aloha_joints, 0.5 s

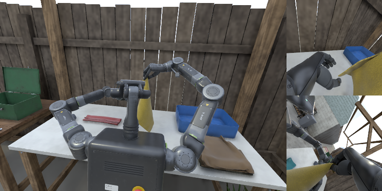R joints 151 29 -110 67 10 70 95, 481 -11 445, 15 65 -75, -44 72 53, 0, tips 16 44 124, 23 54 127, 2 48 124, -13 47 122, -27 49 109. L joints 117 54 -85 105 106 -42 62, 552 78 230, -12 -80 -59, -99 15 0, 48, tips 15 -15 124, 21 -78 125, 4 -78 125, -12 -78 121, -28 -80 109. Torso joints 144. Base. Camera -367 -99 641, 93 11 -35, 13 -99 4
[2.036, 0.944, -1.483, 1.829, 1.845, -0.724, 1.080, 0.50, 0.015, -0.015, 0.124, 0.021, -0.078, 0.125, 0.004, -0.078, 0.125, -0.012, -0.078, 0.121, -0.028, -0.080, 0.109, 2.632, 0.506, -1.919, 1.170, 0.173, 1.229, 1.658, 0.00, 0.016, 0.044, 0.124, 0.023, 0.054, 0.127, 0.002, 0.048, 0.124, -0.013, 0.047, 0.122, -0.027, 0.049, 0.109, 0.144, 0.000, 0.000, 0.000]

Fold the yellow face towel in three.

[2.058, 0.876, -1.563, 1.890, 1.697, -0.637, 1.261, 0.50, 0.015, -0.015, 0.124, 0.021, -0.078, 0.125, 0.004, -0.078, 0.125, -0.012, -0.078, 0.121, -0.028, -0.080, 0.109, 2.634, 0.506, -1.919, 1.170, 0.173, 1.230, 1.658, 0.00, 0.020, 0.079, 0.104, 0.019, 0.030, 0.115, 0.005, 0.041, 0.120, -0.013, 0.047, 0.122, -0.028, 0.049, 0.109, 0.144, 0.000, 0.000, 0.000]
